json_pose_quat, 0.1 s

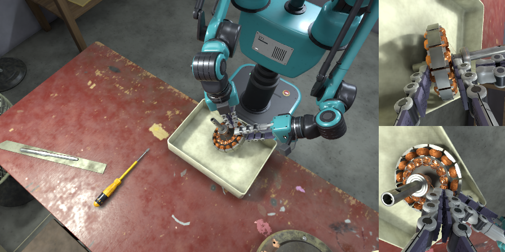R 598 81 125, -16 32 -94, -63 70 34, 0. L 590 127 79, 33 -74 -59, 25 -54 81, 31. Camera 999 206 830, -39 -28 -88, -59 80 0
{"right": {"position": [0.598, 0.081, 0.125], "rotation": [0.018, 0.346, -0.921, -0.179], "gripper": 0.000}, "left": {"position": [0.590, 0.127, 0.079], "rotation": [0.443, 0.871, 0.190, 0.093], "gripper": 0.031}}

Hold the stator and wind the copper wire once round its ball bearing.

{"right": {"position": [0.604, 0.084, 0.125], "rotation": [0.023, 0.307, -0.934, -0.181]}, "left": {"position": [0.590, 0.126, 0.080], "rotation": [0.442, 0.871, 0.191, 0.096], "gripper": 0.000}}
